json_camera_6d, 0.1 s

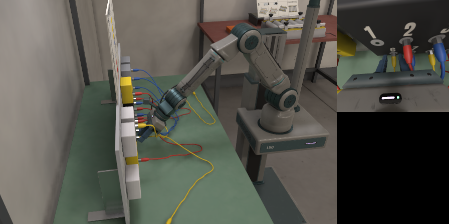R -115 104 1252, -65 70 29, -16 -50 85, 31. Base. Camera 821, -2 -85 -52
{"arm": {"position": [-0.115, 0.104, 1.252], "rotation": [-0.746, -0.502, -0.438, -0.162, -0.501, 0.850], "gripper": 0.031}, "base": [0.000, 0.000, 0.000]}

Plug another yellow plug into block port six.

{"arm": {"position": [-0.093, 0.087, 1.248], "rotation": [-0.745, -0.502, -0.440, -0.166, -0.500, 0.850], "gripper": 0.032}, "base": [0.000, 0.000, 0.000]}
